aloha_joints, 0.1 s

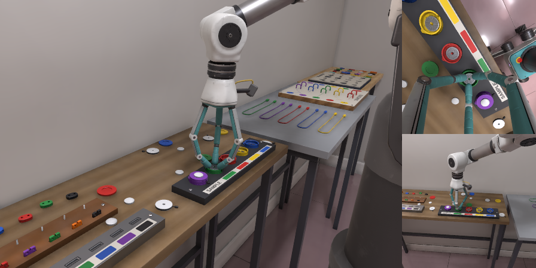R joints 66 62 -102 105 -112 61 111, 381 -279 34, 0 0 -100, -46 89 0, 14, tips 0 -12 198, 13 6 199, -13 6 199. Torso joints 508. Base. Camera 21 338 374, 51 -78 -35, -82 -56 6
[1.157, 1.090, -1.787, 1.825, -1.947, 1.072, 1.945, 0.08, 0.000, -0.012, 0.198, 0.013, 0.006, 0.199, -0.013, 0.006, 0.199, 0.508, 0.000, 0.000, 0.000]

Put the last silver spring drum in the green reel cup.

[1.156, 1.090, -1.787, 1.825, -1.947, 1.071, 1.945, 0.00, 0.000, -0.005, 0.195, 0.001, 0.000, 0.194, -0.001, 0.000, 0.194, 0.508, 0.000, 0.000, 0.000]
